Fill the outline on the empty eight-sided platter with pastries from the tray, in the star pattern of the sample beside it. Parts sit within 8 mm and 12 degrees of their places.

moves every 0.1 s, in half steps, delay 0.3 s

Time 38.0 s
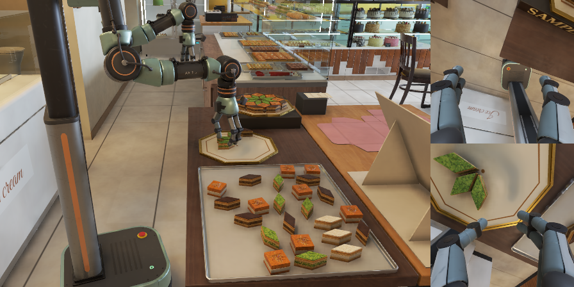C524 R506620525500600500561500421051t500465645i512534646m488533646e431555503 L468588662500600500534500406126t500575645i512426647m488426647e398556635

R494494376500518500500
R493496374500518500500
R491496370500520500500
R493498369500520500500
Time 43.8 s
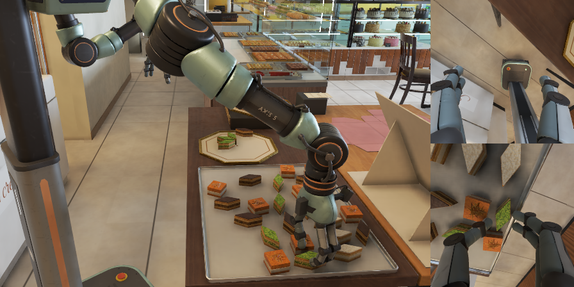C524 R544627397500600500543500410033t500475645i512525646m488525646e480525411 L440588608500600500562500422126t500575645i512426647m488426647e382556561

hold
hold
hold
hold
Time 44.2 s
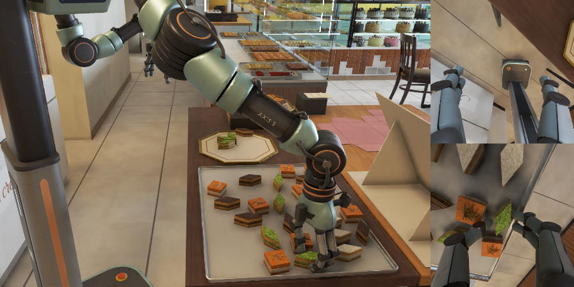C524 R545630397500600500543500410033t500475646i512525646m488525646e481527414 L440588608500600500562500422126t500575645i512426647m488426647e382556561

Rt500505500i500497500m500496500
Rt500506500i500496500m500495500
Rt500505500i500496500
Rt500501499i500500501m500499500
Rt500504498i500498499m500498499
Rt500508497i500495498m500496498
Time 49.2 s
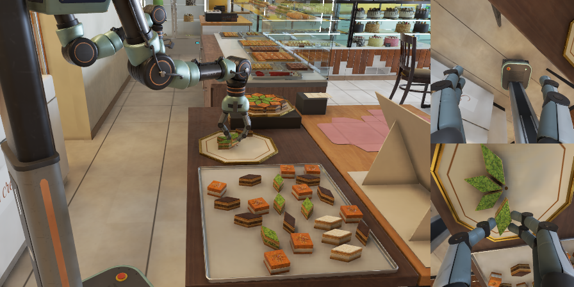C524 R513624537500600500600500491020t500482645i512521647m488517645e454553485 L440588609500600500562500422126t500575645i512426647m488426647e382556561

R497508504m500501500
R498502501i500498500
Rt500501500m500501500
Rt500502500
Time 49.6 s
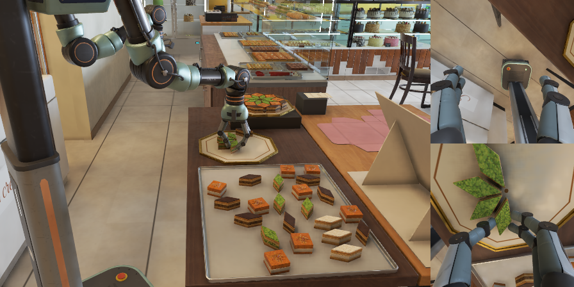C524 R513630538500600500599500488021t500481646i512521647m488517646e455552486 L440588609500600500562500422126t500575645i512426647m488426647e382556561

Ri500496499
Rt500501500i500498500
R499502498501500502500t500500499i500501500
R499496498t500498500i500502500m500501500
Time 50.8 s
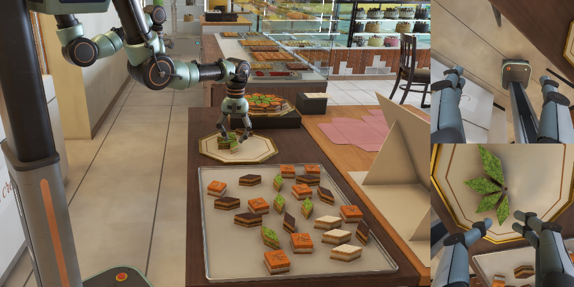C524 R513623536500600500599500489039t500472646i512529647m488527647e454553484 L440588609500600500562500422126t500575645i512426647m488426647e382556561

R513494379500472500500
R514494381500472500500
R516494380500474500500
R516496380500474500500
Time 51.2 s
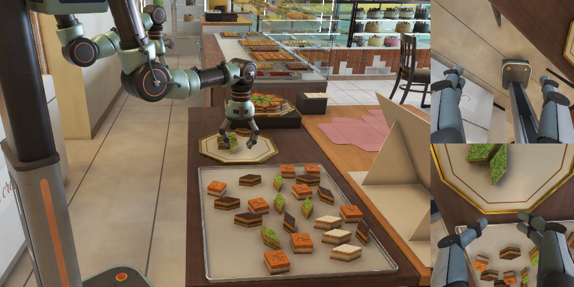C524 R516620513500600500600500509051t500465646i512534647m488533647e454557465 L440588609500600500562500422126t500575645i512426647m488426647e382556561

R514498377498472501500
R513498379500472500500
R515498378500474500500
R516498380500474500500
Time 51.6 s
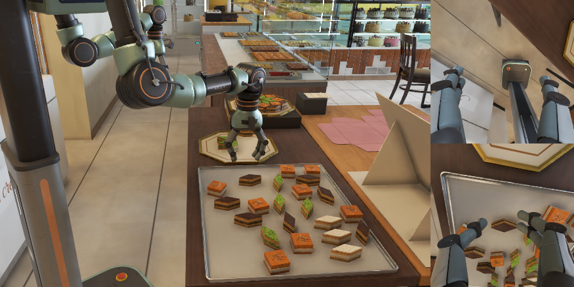C524 R519619491500600500597500526051t500465646i512534647m488534647e457552438 L440588609500600500562500422126t500575645i512426647m488426647e382556561

R514498381500472500500
R513500379500472500500
R515502378500474500500
R515502378500474500500
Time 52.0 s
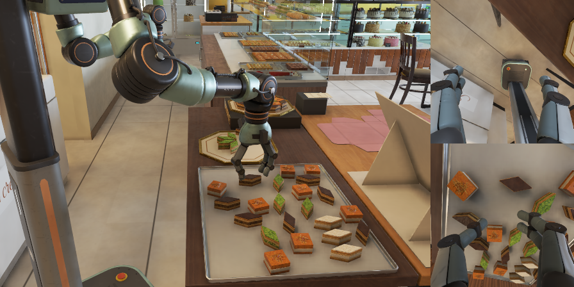C524 R522618462500600500588500548051t500465646i512534647m488534647e463537414 L440588608500600500562500422126t500575645i512426647m488426647e382556561

R515502383500474500500
R514504390500472500500
R513506402500472500500
R508504431500480500500
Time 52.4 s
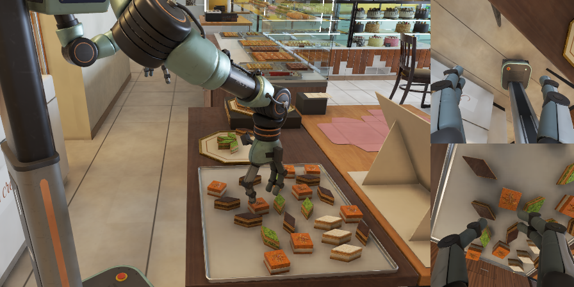C524 R525618436500600500577500564051t500465646i512534647m488534647e470516399 L440588608500600500562500422126t500575645i512426647m488426647e382556561

R503502465500490500500
hold
hold
hold
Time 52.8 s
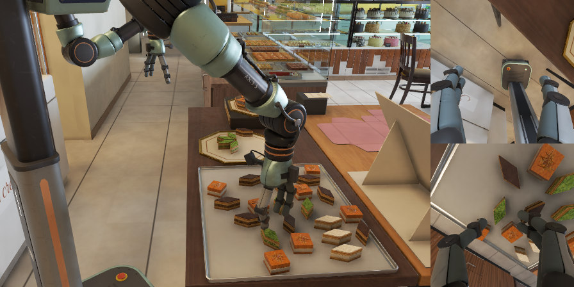C524 R528619416500600500563500577051t500465646i512534647m488534647e474506396 L440588608500600500562500422126t500575645i512426647m488426647e382556561

hold
hold
R496500502
hold
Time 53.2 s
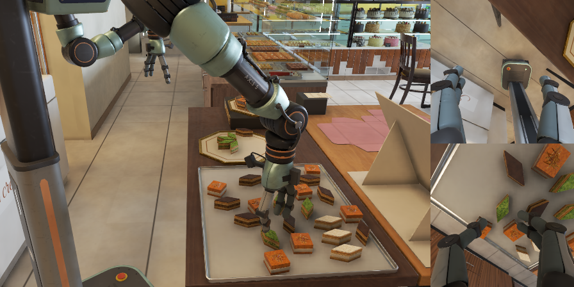C524 R528620415500600500562500578051t500465646i512534647m488534647e474506396 L440588608500600500562500422126t500575645i512426647m488426647e382556561

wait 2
R498526501t500509500i500491500m500492500
R498552501t500512500i500487500m500488500
R495554503t500512500i500487500m500488500
R496538502t500502499i500498499m500499500
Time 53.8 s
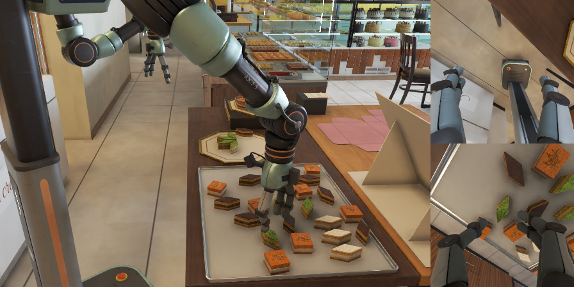C524 R528620415500600500563500578051t500465646i512534647m488534647e474506395 L440588608500600500562500422126t500575645i512426647m488426647e382556561

R498520501t500506498i500495498m500496499
R498512501t500501500i500498500m500499500
Rt500505499i500495499m500496499
Rt500507499i500493499m500494499
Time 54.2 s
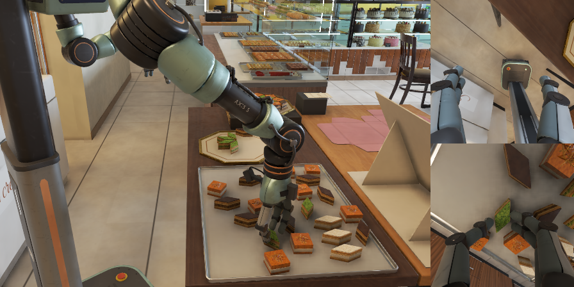C524 R528629415500600501562500578029t500476646i512522647m488523647e469520400 L440588608500600500562500422126t500575645i512426647m488426647e382556561

Rt500509497i500492498m500493498
R499498498
R499488498t500508497i500491497m500496499
R498476501t500507498i500490497
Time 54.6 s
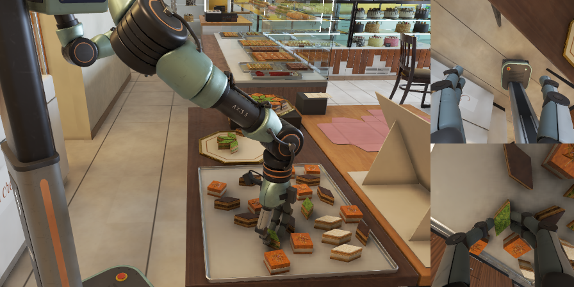C524 R528631415500600500563500578024t500479645i512520646m488520646e468522401 L440588608500600500562500422126t500575645i512426647m488426647e382556561

R499458503
R497448513
R495458547500502500500i500490497
R493478584
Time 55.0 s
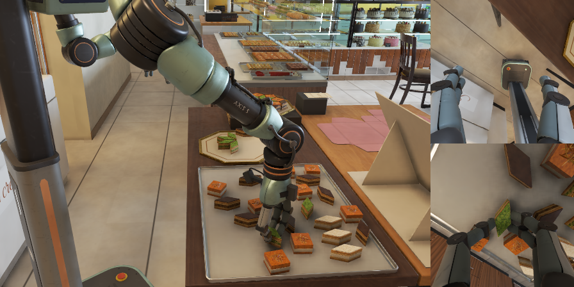C524 R528628415500600500562500578019t500481644i512520646m488516645e469519400 L440588608500600500562500422126t500575645i512426647m488426647e382556561

R493488615500504500500
R493492629500506500500t500506498m500499500
R494494635500506500500
R492494636500504500500t500505499i500491498
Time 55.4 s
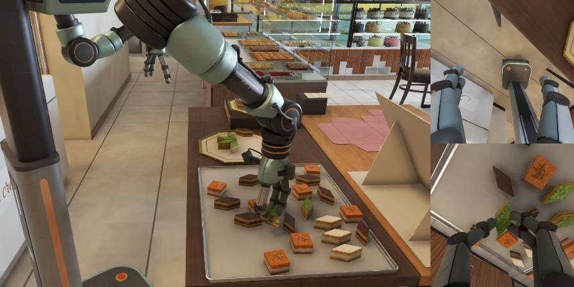C524 R527620425500600500563500578019t500481644i512520646m488516645e472512397 L440588608500600500562500422126t500575645i512426647m488426647e382556561

R491496639500504500500
R492496636500506500500i500492498
R493498638500506500500i500493498m500500501
R491498634500504500500t500504499i500494498m500501501
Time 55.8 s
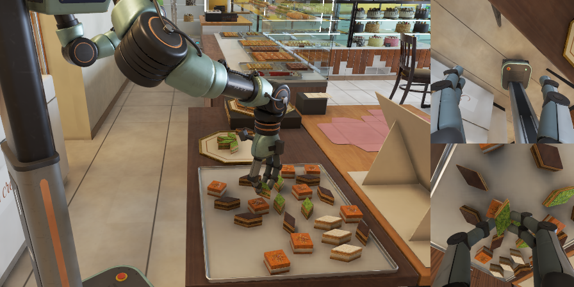C524 R526619453500600500566500575019t500481644i512520646m488516645e467531409 L440588608500600500562500422126t500575645i512426647m488426647e382556561

R490500632500504500500t500503499m500502500
R493500633500504500500t500502499i500495498m500502500
R492502631500504500500
R492502636499506498500
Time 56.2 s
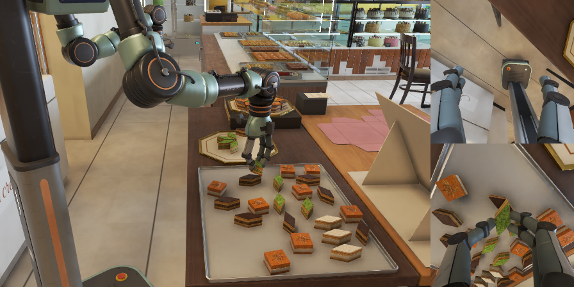C524 R526618482500600500569500572020t500481645i512520647m488516646e463549434 L440588609500600500562500422126t500575645i512426647m488426647e382556561

R492504631499506498500t500505499i500494499m500499500
R491504634502504499500t500506498i500493498m500498499
R493506615502504499500t500507498
R493506593502504499500i500492497
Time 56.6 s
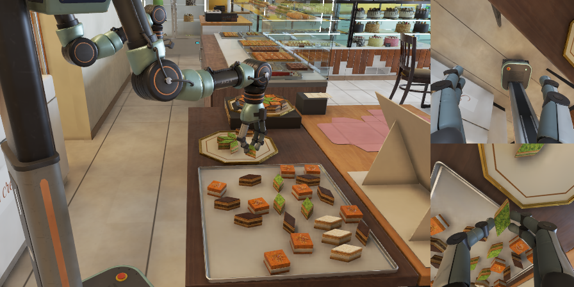C524 R525619510499600499572501570022t500480645i512520646m488518646e461555463 L440588609500600500562500422126t500575645i512426647m488426647e382556561

R495504556t500505499i500492498
hold
Rt500504499m500500501
Ri500493498
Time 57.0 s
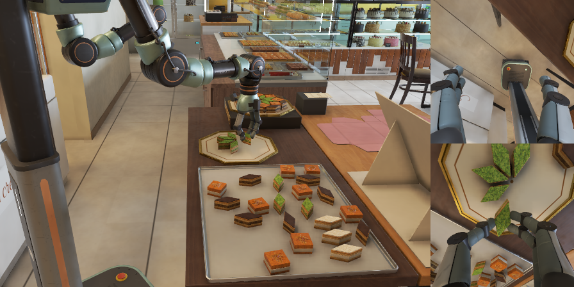C524 R524620534500600500573501568020t500481645i512520647m488516645e463551486 L440588609500600500562500422126t500575645i512426647m488426647e382556561

Rt500503499i500494498m500501501
Rt500502499i500495498
R499500498m500502500
R501500497t500501500i500496499
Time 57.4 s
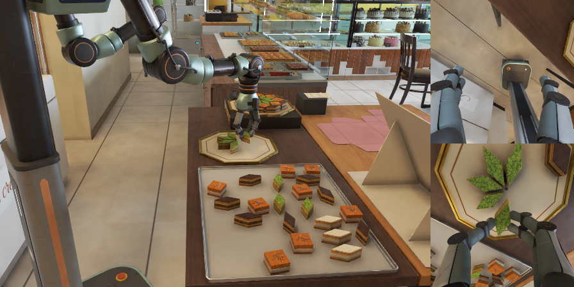C524 R524620538500600500574500567020t500481645i512520647m488516646e463550487 L440588608500600500562500422126t500575645i512426647m488426647e382556561

Rt500502499
Rt500504499i500494499m500499500
Rt500505498i500494498
Rt500506499i500493498m500498500
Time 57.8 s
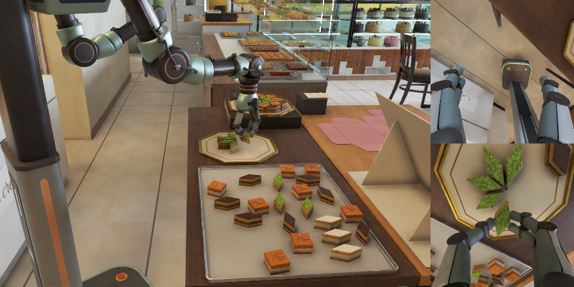C524 R524620538500600500574500567022t500479645i512520647m488518646e464550487 L440588609500600500562500422126t500575645i512426647m488426647e382556561

R497512499t500505499
R496534497499500498500i500494498
R496544497t500503499i500495498m500501500
R495536503t500502499
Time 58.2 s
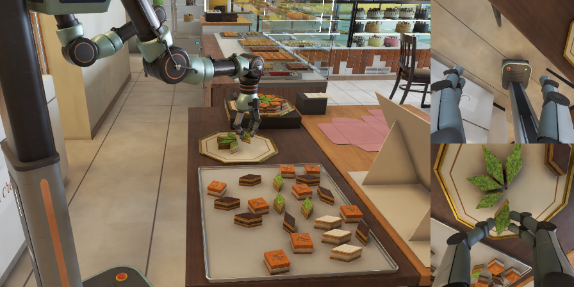C524 R524620538500600500574500567021t500480645i512520647m488517646e464550487 L440588609500600500562500422126t500575645i512426647m488426647e382556561

R496524504500500500500i500496499m500502500
R493516504t500501499
R494510501t500503499
R496504500t500505499i500494499m500499500
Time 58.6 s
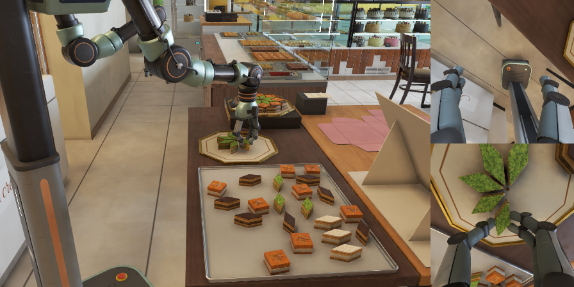C524 R523628538500600499574500567021t500480645i512520647m488517646e465549488 L440588609500600500562500422126t500575645i512426647m488426647e382556561

Rt500506498i500493498m500498499
Rt500506498m500497499
Rm500498500
Rt500502499i500497499m500500501
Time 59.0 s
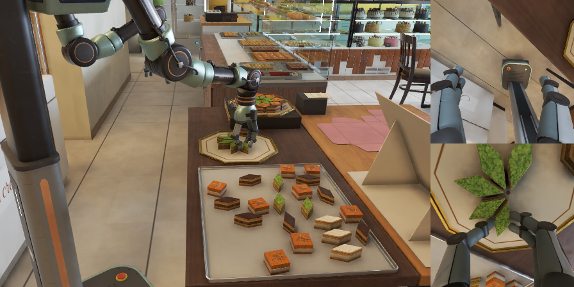C524 R523630539500600499574500567022t500479645i512520647m488518646e465549489 L440588609500600500562500422126t500575645i512426647m488426647e382556561

Rt500499500i500500501m500501500
R499494498t500498500i500502500m500503500
R499484498t500497500i500503500m500504500
R498470496t500496500i500504499m500505500
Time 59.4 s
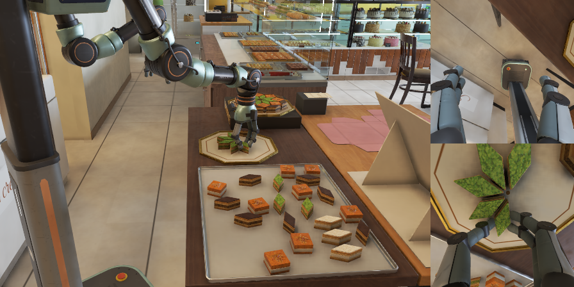C524 R523630539500600499574500567020t500480645i512520647m488516646e465549489 L440588609500600500562500422126t500575645i512426647m488426647e382556561

R499458494t500492500i500508499m500509500
R508460476500508500500t500488501i500512500m500513501
R521472445500526500500t500490500m500512501
R532484412500542500500i500506500
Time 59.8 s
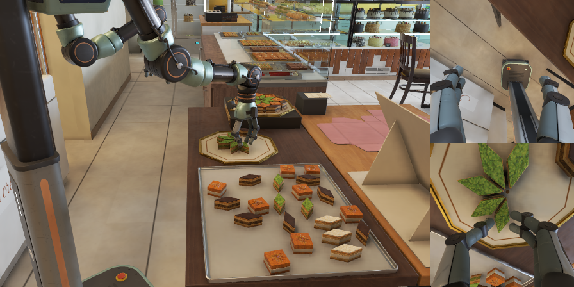C524 R523627539500600500574500567027t500477645i512523647m488520646e464549489 L440588609500600500562500422126t500575645i512426647m488426647e382556561

R537488394501546502500
R541490386501546502500t500499500
R542492387500544500500
R541494386500544500500
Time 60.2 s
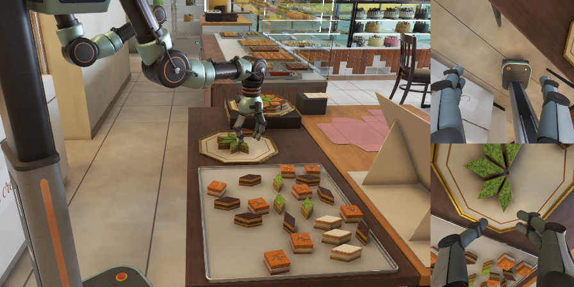C524 R527621528500600500584500554050t500466645i512533647m488532647e464552480 L440588609500600500562500422126t500575645i512426647m488426647e382556561

R541494386500546500500
R543496385500546500500
R544498386500544500500
R542498383500546500500
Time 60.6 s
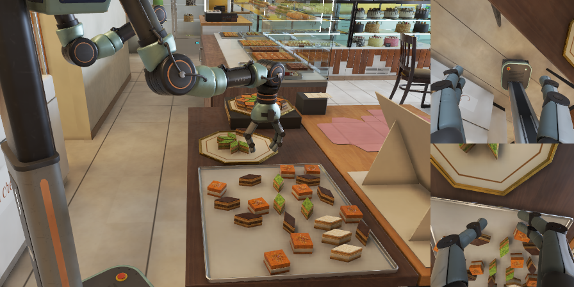C524 R535619504500600500597500523052t500465645i512534647m488533647e470552460 L440588609500600500562500422126t500575645i512426647m488426647e382556561

R541498386500546500500
R541500386500546500500
R542502387499544498500
R538504394499544498500
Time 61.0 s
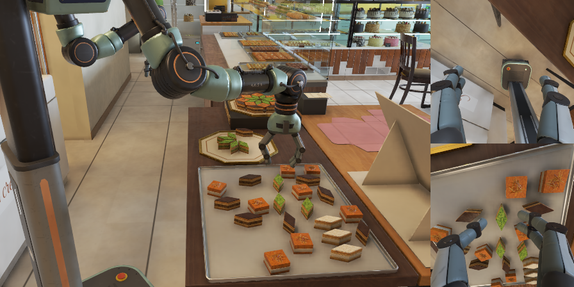C524 R545618479500600500599500489052t500465645i512534647m488533647e476546441 L440588608500600500562500422126t500575645i512426647m488426647e382556561

R532506408500544500500
R523506435500536500500
R509502473
R501500493
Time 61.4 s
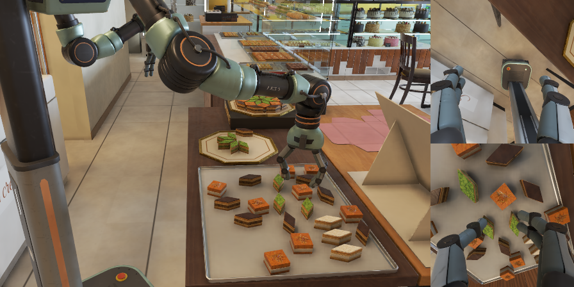C524 R553619455500600500590500457052t500465645i512534647m488533647e482538430 L440588608500600500562500422126t500575645i512426647m488426647e382556561

hold
hold
hold
hold
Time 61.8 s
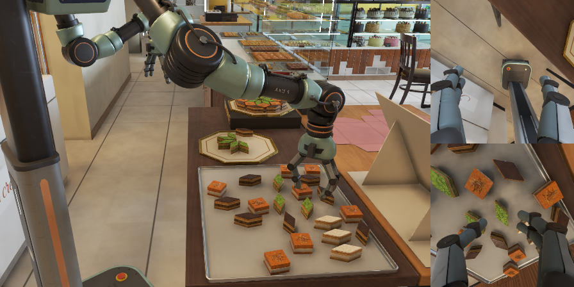C524 R557619446500600500582500443052t500465645i512534647m488533647e484535428 L440588608500600500562500422126t500575645i512426647m488426647e382556561

R496500502
hold
hold
hold
R496528502t500508500i500491500m500492500
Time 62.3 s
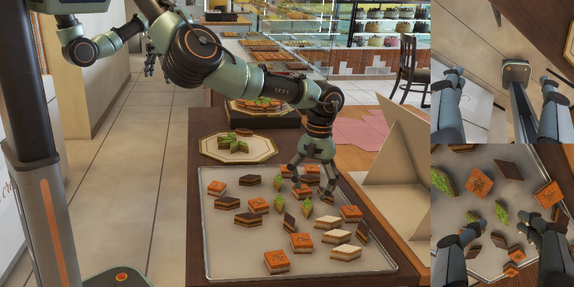C524 R556619447500600500582500443052t500465645i512534647m488533647e484535428 L440588608500600500562500422126t500575645i512426647m488426647e382556561

R496552502t500512500i500488500m500488500
R497550504t500512500i500488500m500488500
R498536501t500501500i500499500m500499500
R497520499t500505499i500496499m500496499
R499510498t500501500i500499500m500499500
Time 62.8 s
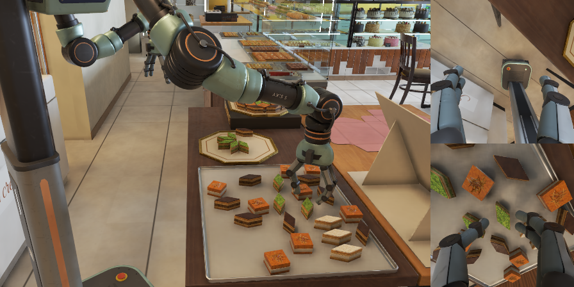C524 R556625447499600500582501443040t500471645i512528647m488528647e484537432 L440588608500600500562500422126t500575645i512426647m488426647e382556561

Rt500505499i500495499m500496499
Rt500507498i500494499m500494499
Rt500509497i500493498m500493498
hold
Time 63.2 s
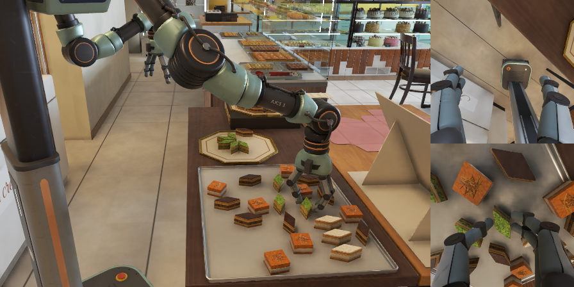C524 R556630447500600500582500443028t500477645i512522646m488522646e485538436 L440588608500600500562500422126t500575645i512426647m488426647e382556561

R498490501t500507498i500496499m500492498
R498476501m500491498
R496458502i500498500
R493446508i500498500
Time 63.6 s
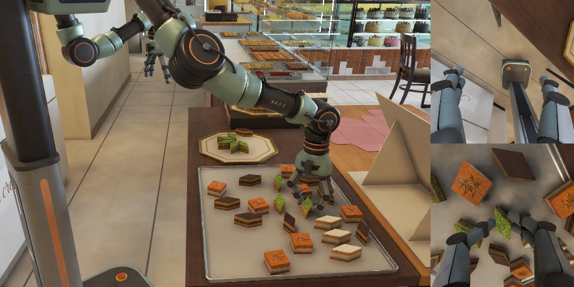C524 R556631447500600500582500443020t500481644i512516645m488521646e485538436 L440588608500600500562500422126t500575645i512426647m488426647e382556561

R476456532500502500500m500490498
R460476558
R447486582t500506499
R440488595t500505499m500492498
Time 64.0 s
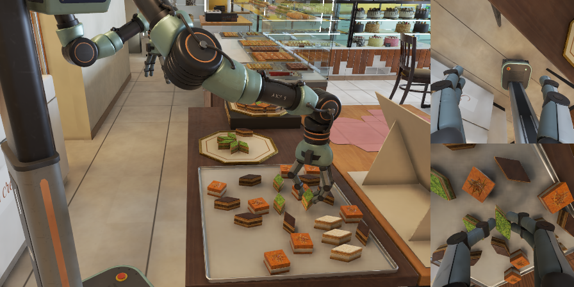C524 R556623448500600500582500443019t500482644i512514645m488521646e483537430 L440588608500600500562500422126t500575645i512426647m488426647e382556561

R438492600t500504499i500501500m500493498
R437496598t500503499m500494498
R437498598t500502500i500502501m500495499
R438500596500502500500t500501500i500502501
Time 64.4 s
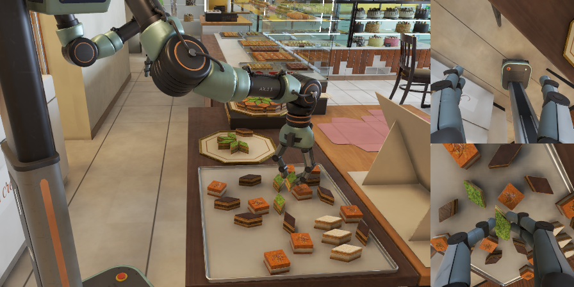C524 R546619464500600500582500442019t500481645i512514645m488520647e477541430 L440588608500600500562500422126t500575645i512426647m488426647e382556561

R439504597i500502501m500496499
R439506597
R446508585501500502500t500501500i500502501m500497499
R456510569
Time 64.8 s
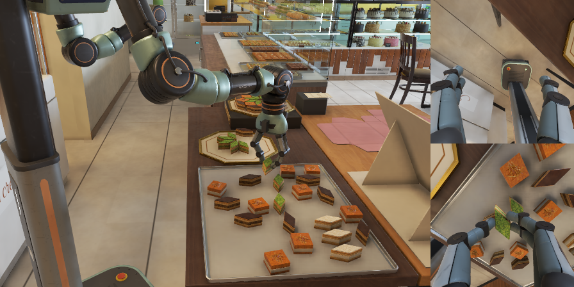C524 R534618485500600500581500442021t500480645i512515646m488520647e468549441 L440588608500600500562500422126t500575645i512426647m488426647e382556561

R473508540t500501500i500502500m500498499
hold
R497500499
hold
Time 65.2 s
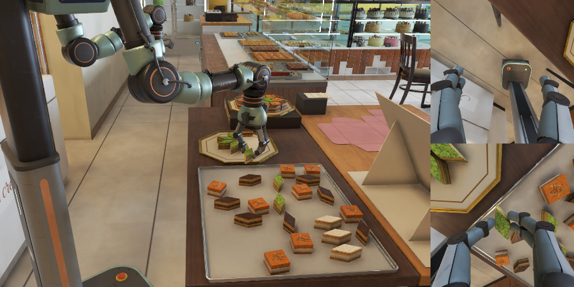C524 R523620503500600500581500442022t500479646i512517646m488520647e459555456 L440588609500600500562500422126t500575645i512426647m488426647e382556561

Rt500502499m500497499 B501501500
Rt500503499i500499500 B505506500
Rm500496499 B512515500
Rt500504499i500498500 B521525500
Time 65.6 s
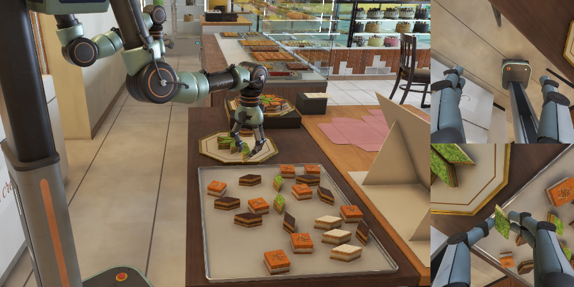C524 R522620505499600500581500442023t500479646i512518646m488520647e458555458 L440588608500600500562500422126t500575645i512426647m488426647e382556561

B529535499
B535543499
Rt500502499 B538548499
Ri500501500m500497499 B540549500
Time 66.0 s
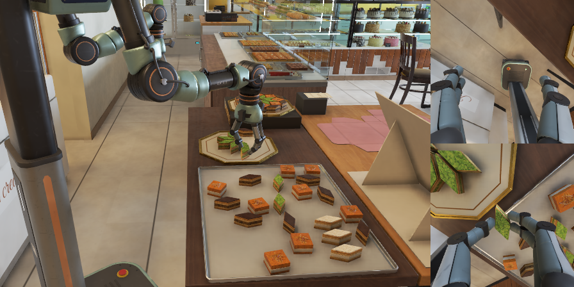C524 R522620511499600501581501442022t500480645i512517646m488520647e459555465 L440587614500600501562501422126t500575645i512426647m488426647e382556568

Rt500501500 B538547500
B537544500
B531537499
Rt500502499 B525531500
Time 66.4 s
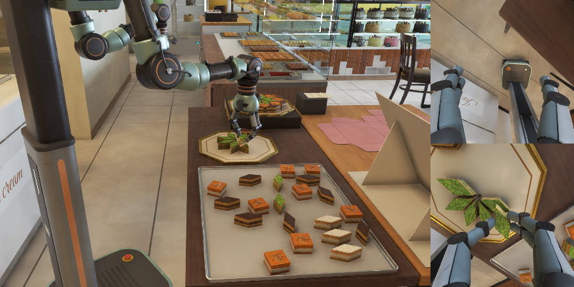C524 R522620538499600500581500441021t500480645i512516646m488520647e459555490 L441588641500600500562500422126t500575645i512426647m488426647e383556593

B516521500
B508509500
hold
Rt500503499i500499500m500496499
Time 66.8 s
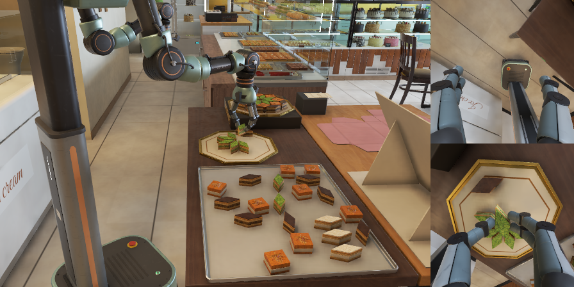C524 R522620559499600500581500441022t500479646i512517646m488520647e459555511 L441588663500600500562500422126t500575645i512426647m488426647e383556615

Rt500504499
Ri500498500m500495499
hold
Rm500496499
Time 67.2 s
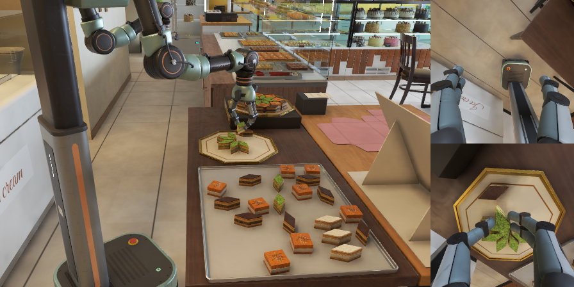C524 R522620561499600500581500441022t500480645i512517646m488520647e459555514 L441588665500600500562500422126t500575645i512426647m488426647e383556618

Rt500502500i500501500
Rt500501500m500497499
Ri500502500
hold
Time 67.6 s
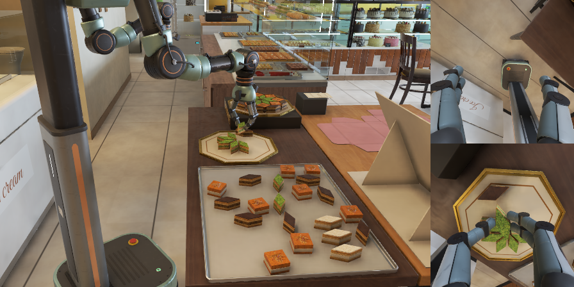C524 R522620562499600500581500441020t500480645i512516646m488520647e459555514 L441588666500600500562500422126t500575645i512426647m488426647e383556618

R497518499500496500500m500498499
R496540496499492498500t500501499i500501500
R495544494501494497500
R495536494m500497499
